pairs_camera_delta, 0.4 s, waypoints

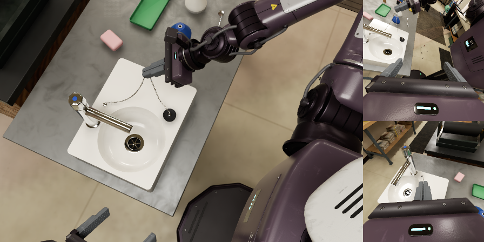R -83 -121 824, -79 19 58, -1 -95 31, 0. L -107 203 629, 56 -45 70, 83 26 -50, 110. Camera 1014, 0 -31 -95

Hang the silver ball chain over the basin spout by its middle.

R: position x=-49 y=+14 z=-59 rotation rx=+0.0 ry=-3.4 rz=-10.0 grip=+1 | L: position x=+0 y=+0 z=+0 rotation rx=+0.0 ry=+0.0 rz=+0.1
